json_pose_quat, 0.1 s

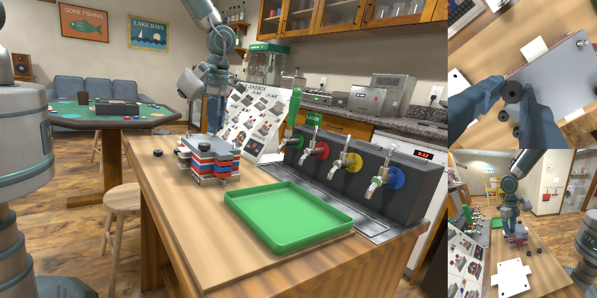R 594 -217 131, 0 -1 -100, -81 -59 0, 28. Camera 228 -828 295, 53 79 -30, 84 -53 10
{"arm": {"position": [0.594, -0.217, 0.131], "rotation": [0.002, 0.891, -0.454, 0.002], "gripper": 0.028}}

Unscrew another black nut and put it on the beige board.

{"arm": {"position": [0.576, -0.188, 0.147], "rotation": [0.002, 0.782, -0.624, 0.003], "gripper": 0.001}}
